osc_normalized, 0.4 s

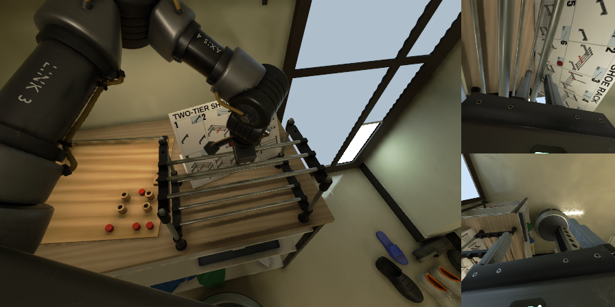R 383 -420 394, 0 0 -100, -84 -54 0, 110. L 522 86 245, 37 17 -91, 83 39 40, 24. Head 13 49. Camera 126 17 707, 64 14 -76, 22 -98 0

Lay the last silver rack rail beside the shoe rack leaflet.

[0.000, 0.000, 0.000, 0.000, 0.000, 0.000, -1.00, -0.044, -0.005, 0.130, 0.000, 0.000, 0.000, 0.56, 0.000, 0.000]
